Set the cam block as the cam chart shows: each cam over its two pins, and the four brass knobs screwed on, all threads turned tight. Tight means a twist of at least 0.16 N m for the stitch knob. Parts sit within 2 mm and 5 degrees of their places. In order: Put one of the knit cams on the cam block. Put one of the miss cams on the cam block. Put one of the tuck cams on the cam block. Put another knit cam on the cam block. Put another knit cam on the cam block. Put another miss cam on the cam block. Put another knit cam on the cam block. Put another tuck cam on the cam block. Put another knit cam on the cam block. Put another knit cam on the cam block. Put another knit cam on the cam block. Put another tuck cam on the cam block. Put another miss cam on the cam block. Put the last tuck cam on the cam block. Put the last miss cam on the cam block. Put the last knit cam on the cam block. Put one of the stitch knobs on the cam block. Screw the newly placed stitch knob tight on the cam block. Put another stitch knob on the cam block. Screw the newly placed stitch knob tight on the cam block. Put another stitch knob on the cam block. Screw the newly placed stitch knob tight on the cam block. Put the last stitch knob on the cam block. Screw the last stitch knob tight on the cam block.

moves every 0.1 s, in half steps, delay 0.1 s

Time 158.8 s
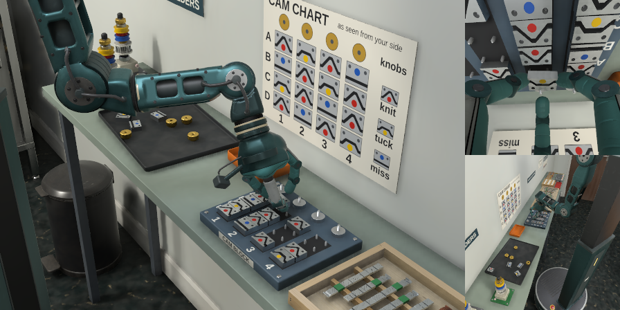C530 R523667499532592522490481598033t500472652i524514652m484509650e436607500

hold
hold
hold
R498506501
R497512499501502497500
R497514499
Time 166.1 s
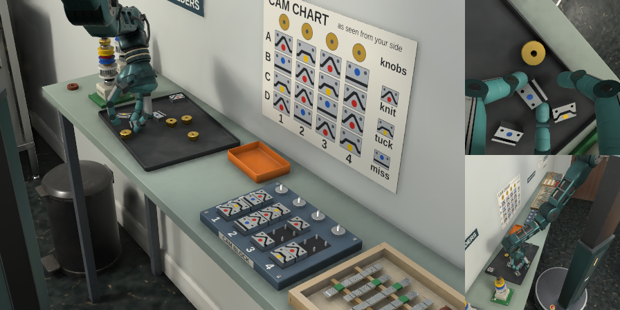C530 R435676597475597493429487570040t500471652i523513652m475515652e430588554

Rt500502500i497498499m504498499
Rt500508497i491495495m511494495
R500492500t500513495i485491492m518490492
R500482500t500511496i490494495m514492494
R500468500t500511495i494496497m515491493
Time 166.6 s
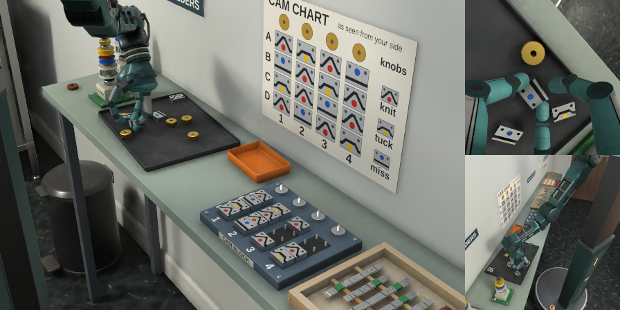C530 R435673597475597493429487570028t500472652i510506646m477513652e429589553

R501462497t500511496i499499500m514492494
R501474497t500510496i501500501m513493495
R500490500
Rm512493495
Rt500509497i501501501
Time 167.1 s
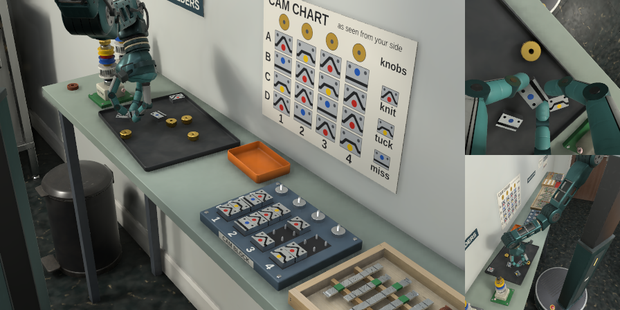C530 R435669596475597493429487570028t500472652i510506647m477514652e429592550

Ri502501501m511493495
Rt500508497
R504496498500496500500m510494496
R512490497501492502500
R522486494502486504500t500509497m510493496
